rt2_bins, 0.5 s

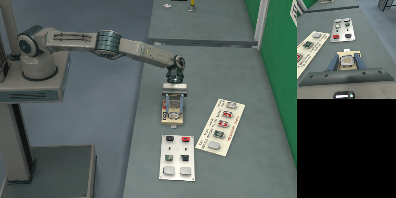R 666 -238 45, -9 -82 -56, -99 11 0, 48. Camera 493 -1566 1101, 4 80 -60, 100 -5 0

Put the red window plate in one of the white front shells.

0 133 105 147 128 127 180 180
